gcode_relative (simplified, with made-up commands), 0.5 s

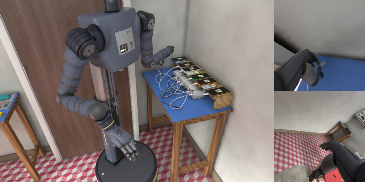R 340 -300 169, 0 0 -100, 99 17 0, 96, tips 15 -12 123, 21 106 124, 4 106 125, -13 107 122, -28 104 102. L -104 666 85, -7 11 -99, 99 8 -7, 0, tips 18 -37 105, 18 -58 108, 7 -45 63, -10 -42 56, -22 -42 51. Base. Camera 752 -672 830, -55 64 -54, 78 62 -5

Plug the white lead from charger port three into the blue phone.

T2 G91 G1 X13.3 Y32.1 Z12.3 A-2.0 B1.6 C-20.6 S0.0
